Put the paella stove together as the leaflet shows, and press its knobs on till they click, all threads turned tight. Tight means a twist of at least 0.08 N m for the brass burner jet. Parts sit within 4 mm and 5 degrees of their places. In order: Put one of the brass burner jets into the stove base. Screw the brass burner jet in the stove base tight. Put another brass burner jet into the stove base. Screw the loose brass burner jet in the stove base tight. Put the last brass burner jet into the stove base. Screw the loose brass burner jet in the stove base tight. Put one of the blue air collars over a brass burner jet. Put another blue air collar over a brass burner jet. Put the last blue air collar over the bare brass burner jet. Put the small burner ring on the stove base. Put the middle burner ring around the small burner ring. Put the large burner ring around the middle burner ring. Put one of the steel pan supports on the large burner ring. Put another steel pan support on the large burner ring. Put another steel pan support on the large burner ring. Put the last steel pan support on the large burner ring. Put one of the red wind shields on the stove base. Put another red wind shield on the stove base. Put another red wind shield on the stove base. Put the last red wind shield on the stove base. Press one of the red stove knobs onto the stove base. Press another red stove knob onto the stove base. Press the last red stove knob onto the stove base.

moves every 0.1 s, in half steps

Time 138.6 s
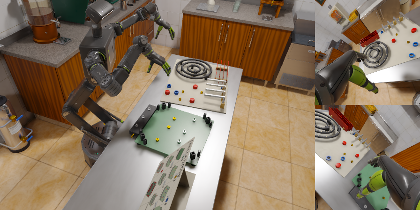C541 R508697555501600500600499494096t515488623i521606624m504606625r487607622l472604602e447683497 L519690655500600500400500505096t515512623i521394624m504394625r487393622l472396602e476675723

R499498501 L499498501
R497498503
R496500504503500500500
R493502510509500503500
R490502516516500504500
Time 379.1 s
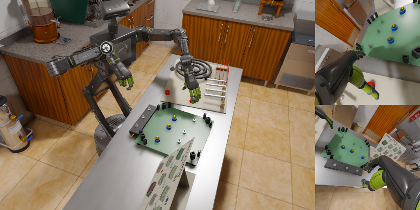C541 R463695515501600499575499434028t516525624i524569625m507569625r490541566l478539560e373673523 L558738553501600500468500595096t515523617i521383617m504383619r487383616l472385594e545683652

L525504618500550500500t500502498e529522611
L524504620501554501500
L524504620500556503500
L524504620500558503500t500496502
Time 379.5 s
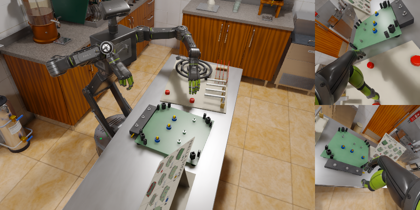C541 R463695515501600499575499434028t516525624i524569625m507569625r490541566l478539560e372673523 L563739578502600500505500600096t515525615i521384618m504384619r487383616l472387595e550689675

L527504620501560501500i500502501m500501501
L527504620501560501500t500501500i500500499m500499500
L525504618501560501500t501500501i500500499e493514548
L525504618501560501500t500500501m500499500e492508540
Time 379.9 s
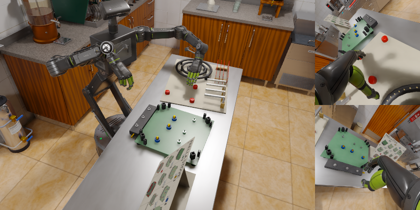C541 R464695515501600499575499434028t516525624i524569625m507569625r490541566l478539560e373673523 L569741603502600500547500588096t515524617i521385618m504383619r487383616l472387595e549695690

L524504620501558501500i500499500e495506531
L524506620501556501500e495506528
L525504618501554501500e495502523
L525504618501550501500e495502520
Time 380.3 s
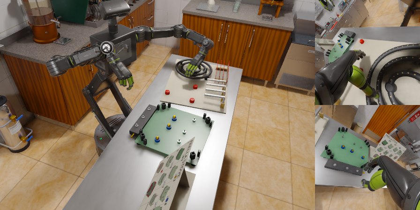C541 R463695515501600499575499434028t516525624i524569625m507569625r490541566l478539560e373673523 L574742629501600499579500561096t515523618i521384618m504383620r487383616l472387595e548696697

L524504617501546501500e496500521
L524504611501540501500e495498520
L519506593503530500500
L513514562503518500500
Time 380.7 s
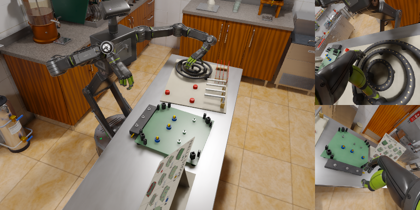C541 R464695515501600499575499434028t516525624i524569625m507569625r490541566l478539560e373673523 L579743652501600499593500536096t515523618i521384618m504383620r487383616l472387595e546696703

L505520532503510500500
L502512513
hold
hold
